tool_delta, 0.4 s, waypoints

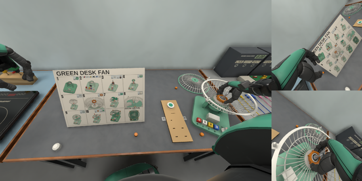R 480 390 331, 1 100 1, 6 -1 100, 43, tips 16 20 124, 24 75 125, 6 80 125, -10 42 56, -22 41 51. L -324 190 208, 0 100 0, -30 0 -95, 26, tips 15 -27 124, 24 -67 125, 6 -67 125, -10 -40 66, -21 -39 59. Base. Camera 530, 2 72 69, 100 -3 0

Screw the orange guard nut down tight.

R502500501501501534485t501516496i499491499m500491498r500500500l500500500 L500500500500500500499t500500500i500500499m500500500r500500500l500500499 B500500500
